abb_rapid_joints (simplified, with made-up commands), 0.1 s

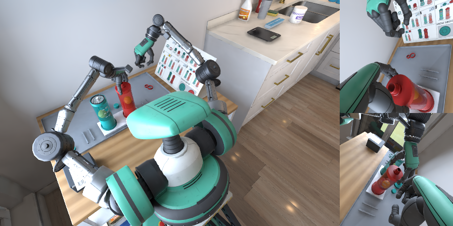R joints 133 38 -71 65 123 -102 -41, 572 -167 276, -1 0 -100, 9 100 -1, 5, tips 17 32 106, 18 62 108, 7 43 74, -10 41 66, -22 39 59. L joints 132 27 -75 89 94 -80 25, 568 -21 221, 0 0 -100, -74 67 0, 71, tips 16 -5 125, 24 -91 126, 6 -91 125, -10 -42 56, -22 -41 51. Torso joints 84. Base. Camera -116 193 786, 53 -39 -75, -61 -79 -2
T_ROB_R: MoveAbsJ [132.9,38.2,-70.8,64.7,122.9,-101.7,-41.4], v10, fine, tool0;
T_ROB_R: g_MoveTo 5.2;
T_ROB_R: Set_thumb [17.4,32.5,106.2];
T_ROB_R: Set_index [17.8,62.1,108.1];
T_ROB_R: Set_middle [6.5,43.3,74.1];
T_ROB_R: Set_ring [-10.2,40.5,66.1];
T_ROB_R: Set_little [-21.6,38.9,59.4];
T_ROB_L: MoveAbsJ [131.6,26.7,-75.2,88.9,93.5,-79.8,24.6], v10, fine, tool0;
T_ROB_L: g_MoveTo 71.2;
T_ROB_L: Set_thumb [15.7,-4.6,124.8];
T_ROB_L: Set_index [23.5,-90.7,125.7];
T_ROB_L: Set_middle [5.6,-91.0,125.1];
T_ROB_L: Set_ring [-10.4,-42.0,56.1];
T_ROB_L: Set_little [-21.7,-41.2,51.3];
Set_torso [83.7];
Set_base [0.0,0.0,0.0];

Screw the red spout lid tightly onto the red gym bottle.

T_ROB_R: MoveAbsJ [133.0,38.1,-70.9,64.5,122.9,-101.8,-41.5], v10, fine, tool0;
T_ROB_R: g_MoveTo 5.8;
T_ROB_R: Set_thumb [17.4,32.6,106.3];
T_ROB_R: Set_index [17.3,62.3,107.9];
T_ROB_R: Set_middle [6.5,43.4,74.3];
T_ROB_R: Set_ring [-10.2,40.6,66.2];
T_ROB_R: Set_little [-20.8,38.9,58.7];
T_ROB_L: MoveAbsJ [125.1,24.7,-68.7,80.4,103.8,-81.4,-5.9], v400, fine, tool0;
T_ROB_L: g_MoveTo 56.3;
T_ROB_L: Set_thumb [17.0,-37.1,120.8];
T_ROB_L: Set_index [22.0,-71.8,125.4];
T_ROB_L: Set_middle [6.0,-75.3,123.3];
T_ROB_L: Set_ring [-10.6,-42.3,55.7];
T_ROB_L: Set_little [-21.2,-41.2,51.4];
Set_base [0.0,0.1,0.0];
